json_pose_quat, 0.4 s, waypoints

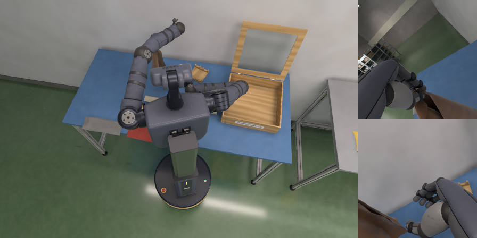R 511 -99 1135, 72 60 -34, 64 -77 0, 40, tips 15 20 124, 21 74 125, 4 75 125, -13 75 121, -27 77 109. L 605 29 1300, 4 34 -94, -22 -91 -34, 0, tips 15 -40 124, 24 -51 126, 4 -48 125, -12 -47 122, -28 -49 110. Base. Camera -489 67 2341, 46 -7 -88, -21 -98 -4
{"right": {"position": [0.511, -0.099, 1.135], "rotation": [0.195, -0.770, -0.279, -0.540], "gripper": 0.040, "thumb": [0.015, 0.020, 0.124], "index": [0.021, 0.074, 0.125], "middle": [0.004, 0.075, 0.125], "ring": [-0.013, 0.075, 0.121], "little": [-0.027, 0.077, 0.109]}, "left": {"position": [0.605, 0.029, 1.300], "rotation": [0.176, -0.978, 0.111, -0.002], "gripper": 0.000, "thumb": [0.015, -0.040, 0.124], "index": [0.024, -0.051, 0.126], "middle": [0.004, -0.048, 0.125], "ring": [-0.012, -0.047, 0.122], "little": [-0.028, -0.049, 0.110]}, "base": [0.000, 0.000, 0.000]}

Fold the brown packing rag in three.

{"right": {"thumb": [0.015, 0.019, 0.124]}, "left": {"thumb": [0.017, -0.058, 0.117], "index": [0.020, -0.039, 0.121], "middle": [0.004, -0.045, 0.123]}}
